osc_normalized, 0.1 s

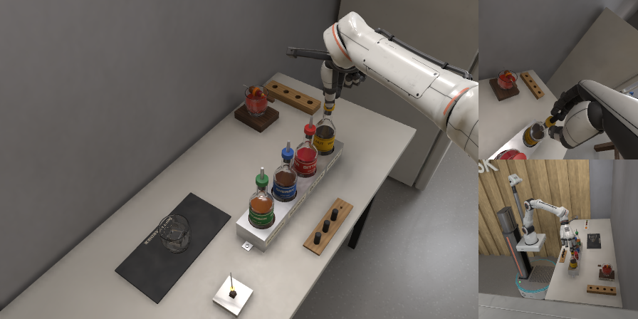R 632 -413 258, 1 -4 -100, 35 -94 4, 23, tips 21 45 177, 35 89 178, 8 89 178, -14 57 92, -30 55 84. Base. Camera 318 362 916, 42 -52 -74, -79 -61 -3

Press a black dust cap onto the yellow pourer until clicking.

[0.001, 0.000, 0.029, 0.000, 0.000, 0.000, 0.65, 0.000, 0.000, 0.000, 0.000, 0.000, 0.000, 0.000, 0.000, 0.000, 0.000, 0.000, 0.000, 0.000, 0.000, 0.000, 0.000, 0.000, 0.000]
